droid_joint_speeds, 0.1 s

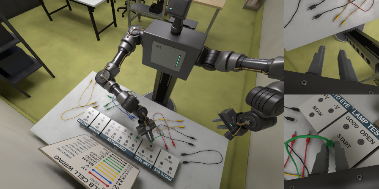R joints 73 7 -84 87 -47 -26 90, 584 124 120, 37 59 -72, 87 -50 3, 13. L joints 147 52 -139 110 -78 46 105, 406 396 330, -19 -21 -96, -50 -82 28, 26. Torso joints 737. Base. Camera 787 137 946, -49 -22 -84, -45 89 3

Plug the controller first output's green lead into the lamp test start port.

[-0.10, -0.05, -0.02, -0.23, 0.19, 0.05, -0.15, 1.00, 0.00, 0.00, 0.01, 0.01, 0.00, 0.00, 0.02, 0.76, 0.001, 0.000, 0.000, 0.00]
